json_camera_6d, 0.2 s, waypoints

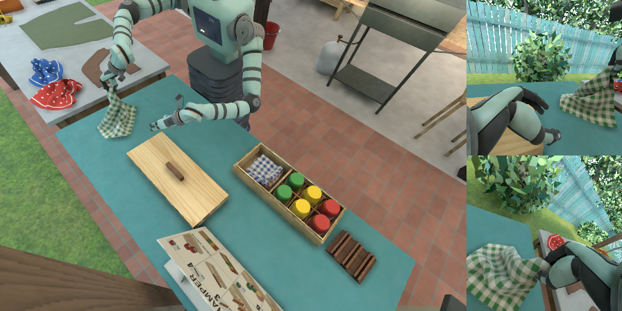R -539 -290 984, -7 55 83, -100 -4 -5, 0, tips 13 39 102, 18 48 104, 3 47 104. L -341 -150 980, -62 -12 78, 67 -59 44, 40, tips 13 -13 105, 18 -65 105, 4 -65 105. Base. Camera 1646, 7 -55 -83
{"right": {"position": [-0.539, -0.290, 0.984], "rotation": [-0.008, 0.835, -0.551, -0.998, -0.043, -0.051], "gripper": 0.000, "thumb": [0.013, 0.039, 0.102], "index": [0.018, 0.048, 0.104], "middle": [0.003, 0.047, 0.104]}, "left": {"position": [-0.341, -0.150, 0.980], "rotation": [-0.403, -0.798, -0.448, 0.675, -0.590, 0.443], "gripper": 0.040, "thumb": [0.013, -0.013, 0.105], "index": [0.018, -0.065, 0.105], "middle": [0.004, -0.065, 0.105]}, "base": [0.000, 0.000, 0.000]}

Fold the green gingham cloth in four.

{"right": {"position": [-0.536, -0.307, 0.961], "rotation": [0.099, 0.835, -0.541, -0.993, 0.046, -0.111], "gripper": 0.000, "thumb": [0.014, 0.043, 0.100], "index": [0.017, 0.042, 0.102], "middle": [0.003, 0.046, 0.104]}, "left": {"position": [-0.341, -0.150, 0.980], "rotation": [-0.404, -0.798, -0.448, 0.675, -0.590, 0.444], "gripper": 0.040, "thumb": [0.013, -0.014, 0.105], "index": [0.018, -0.065, 0.105], "middle": [0.004, -0.065, 0.105]}, "base": [0.000, 0.000, 0.000]}
